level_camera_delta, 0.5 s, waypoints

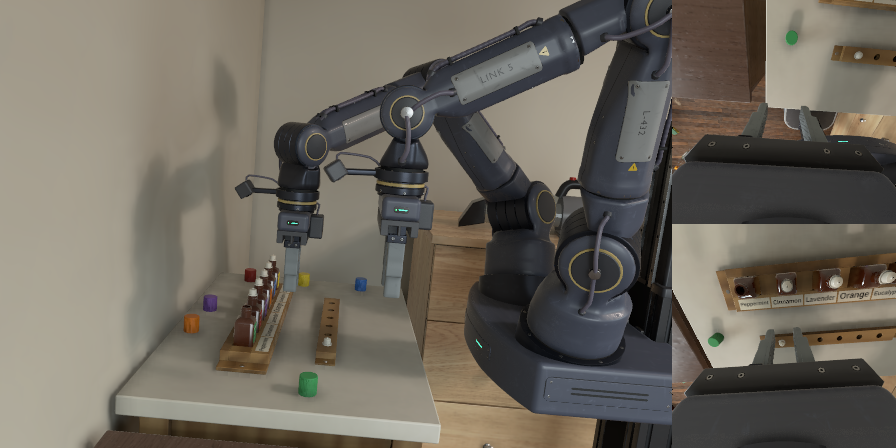R -51 270 976, 0 100 0, 2 0 100, 26. L 91 210 795, 0 100 0, 3 0 100, 46. Base. Camera 383, 1 17 99, 100 -8 0

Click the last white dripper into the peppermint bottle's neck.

R567554488500500500500 L500500500500500500500 B500500500
